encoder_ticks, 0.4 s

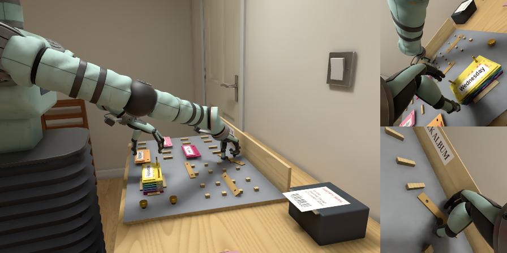R joints 70 11 -71 31 64 -40 38, 663 -51 16, 4 -4 -100, 95 32 3, 15, tips 14 20 91, 14 59 91, 5 36 62. L joints 63 13 -77 111 66 -126 136, 355 -77 103, 0 1 -100, -99 12 0, 67, tips 13 1 104, 18 -79 105, 4 -79 105. Torso joints 293. Base. Camera 271 -861 392, 27 92 -27, 96 -29 -4
2849,2178,1235,2405,2778,1587,2478,15,14,20,91,14,59,91,5,36,62,2763,2197,1176,3306,2802,611,3601,67,13,1,104,18,-79,105,4,-79,105,293,0,0,2048

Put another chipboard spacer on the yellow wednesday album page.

2847,2158,1238,2366,2785,1606,2449,16,14,19,91,14,59,92,5,36,62,2703,2387,1153,3460,2731,684,3563,67,13,0,104,18,-79,105,4,-79,105,292,0,0,2048
